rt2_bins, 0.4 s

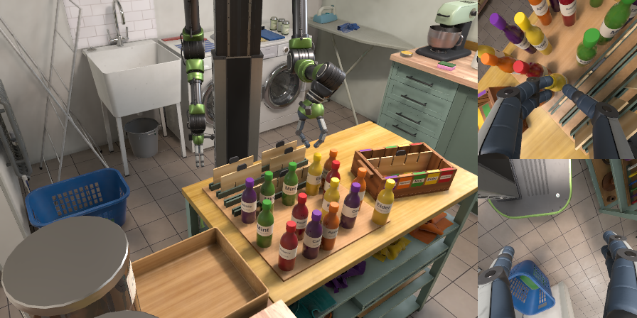R 99 -225 696, 9 0 -100, 100 -1 9, 126, tips 0 -75 146, 12 74 147, -12 74 147. L 633 149 1072, 48 0 -88, -45 -86 -25, 14, tips 0 16 146, 12 -15 146, -12 -15 146. Base. Camera 1658 -284 1731, -82 14 -56, 16 99 1

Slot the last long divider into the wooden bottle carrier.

0 128 128 128 128 128 128 0 128 128 128 128 128 128 128 128 128 132 89 114 124 116 70 228 128 128 128 128 128 128 128 128 128 128 128 128
